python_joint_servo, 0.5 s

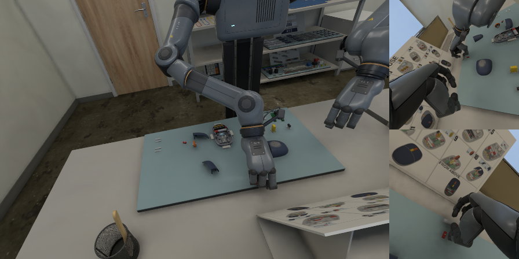R joints 47 33 -67 82 21 -56 69, 664 -62 779, 4 1 -100, 100 5 4, 4, tips 17 31 108, 25 61 109, 6 44 75, -13 40 66. L joints 65 76 -84 117 67 -32 20, 560 160 876, 0 0 -100, -70 71 0, 4, tips 18 -32 108, 25 -61 109, 6 -43 74, -13 -40 67. Torso joints 639. Base. Camera 992 -180 1259, -77 -11 -63, -3 99 -14
right.servo_j([0.827, 0.573, -1.176, 1.426, 0.365, -0.985, 1.206])
right.gripper.move(0.004)
right.move_thumb(0.017, 0.031, 0.108)
right.move_index(0.025, 0.061, 0.109)
right.move_middle(0.006, 0.044, 0.075)
right.move_ring(-0.013, 0.040, 0.066)
left.servo_j([1.131, 1.326, -1.470, 2.048, 1.174, -0.551, 0.358])
left.gripper.move(0.004)
left.move_thumb(0.018, -0.032, 0.108)
left.move_index(0.025, -0.061, 0.109)
left.move_middle(0.006, -0.043, 0.074)
left.move_ring(-0.013, -0.040, 0.067)
torso.move(0.639)
base.move(0.000, 0.000, 0.000)

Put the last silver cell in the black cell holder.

right.servo_j([0.818, 0.565, -1.180, 1.406, 0.346, -0.967, 1.214])
right.gripper.move(0.005)
right.move_ring(-0.013, 0.040, 0.067)
left.servo_j([1.131, 1.326, -1.470, 2.048, 1.176, -0.551, 0.356])
left.move_thumb(0.017, -0.032, 0.108)
left.move_index(0.026, -0.061, 0.109)
left.move_middle(0.006, -0.043, 0.075)
left.move_ring(-0.013, -0.041, 0.067)
